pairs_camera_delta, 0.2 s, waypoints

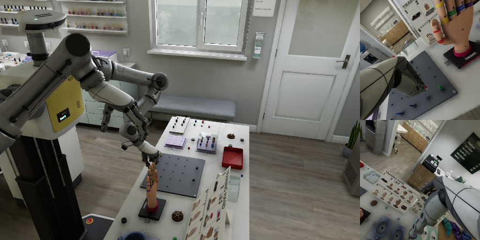R -159 28 716, -1 87 49, 97 13 -20, 104, tips 9 -10 133, 25 112 135, 7 113 135, -11 113 131. L -153 251 1328, 0 87 49, -97 -12 20, 0, tips 17 -44 134, 18 -56 136, 7 -48 68, -11 -46 60. Base. Camera 951, 1 -87 -49

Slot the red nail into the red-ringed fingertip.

R: position x=+0 y=+1 z=-1 | L: position x=+13 y=-6 z=-73 rotation rx=+0.2 ry=+0.2 rz=+0.6 thumb thumb_x=+3 thumb_y=-27 thumb_z=-13 index index_x=+5 index_y=+28 index_z=-14 middle middle_x=+0 middle_y=+0 middle_z=+0 ring ring_x=+0 ring_y=+2 ring_z=+2 | base forward=+0 left=+0 turn_left=+0.0
